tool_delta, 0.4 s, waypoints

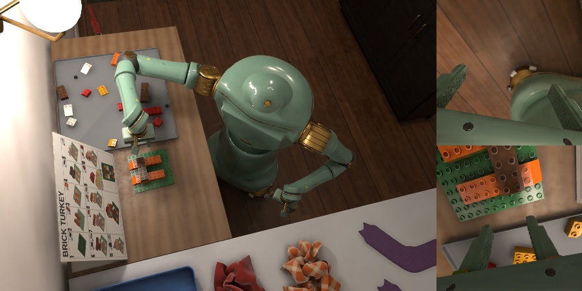R -173 1241 562, 0 100 -1, -97 0 -23, 45. L 480 1628 444, 0 100 -1, -87 0 50, 110. Base. Camera 2122, 10 90 42, 99 -11 0

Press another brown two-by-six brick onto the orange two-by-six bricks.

R349476507501500512500 L500500500 B500500500
